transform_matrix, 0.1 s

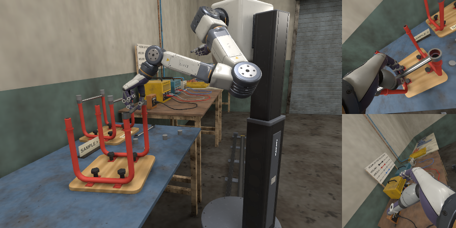R 570 -231 1260, 85 46 -25, 49 -86 11, 96, tips 15 -12 123, 21 106 124, 4 106 125, -13 107 122, -28 104 102. L 174 535 1023, 0 -1 -100, -75 -66 0, 10, tips 15 -33 125, 23 -59 126, 7 -59 125, -10 -42 56, -22 -42 51. Base. Camera -559 958 1201, 74 -62 -25, -65 -76 -4
right matrix: 0.163 0.495 0.854 0.570 0.215 -0.862 0.459 -0.231 0.963 0.109 -0.247 1.260; gripper: 0.096; thumb: 0.015 -0.012 0.123; index: 0.021 0.106 0.124; middle: 0.004 0.106 0.125; ring: -0.013 0.107 0.122; little: -0.028 0.104 0.102
left matrix: 0.663 -0.748 0.004 0.174 -0.748 -0.663 -0.009 0.535 0.010 0.003 -1.000 1.023; gripper: 0.010; thumb: 0.015 -0.033 0.125; index: 0.023 -0.059 0.126; middle: 0.007 -0.059 0.125; ring: -0.010 -0.042 0.056; little: -0.022 -0.042 0.051
base: 0.000 0.000 0.000

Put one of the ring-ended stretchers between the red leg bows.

right matrix: 0.163 0.495 0.854 0.570 0.215 -0.862 0.459 -0.232 0.963 0.109 -0.247 1.260
left matrix: 0.664 -0.748 0.005 0.174 -0.748 -0.664 -0.008 0.535 0.009 0.002 -1.000 1.018; gripper: 0.000; thumb: 0.018 -0.053 0.118; index: 0.022 -0.048 0.122; middle: 0.006 -0.051 0.121; ring: -0.010 -0.043 0.056; little: -0.021 -0.041 0.051
